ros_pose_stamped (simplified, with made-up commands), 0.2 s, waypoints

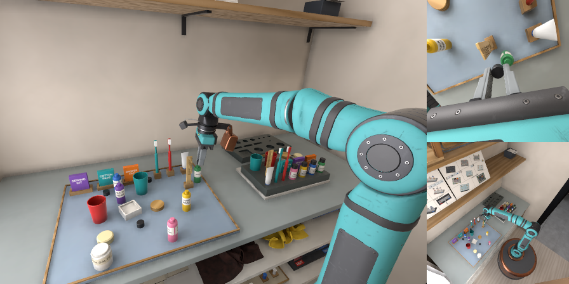R 613 105 122, 2 14 -99, 98 -19 0, 22. Camera -88 405 557, 81 -41 -42, -43 -90 5
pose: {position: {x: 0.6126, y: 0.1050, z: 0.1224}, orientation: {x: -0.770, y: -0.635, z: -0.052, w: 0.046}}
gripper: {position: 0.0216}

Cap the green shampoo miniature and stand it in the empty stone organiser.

pose: {position: {x: 0.6317, y: 0.1047, z: 0.1192}, orientation: {x: -0.825, y: -0.562, z: -0.055, w: 0.041}}
gripper: {position: 0.0001}
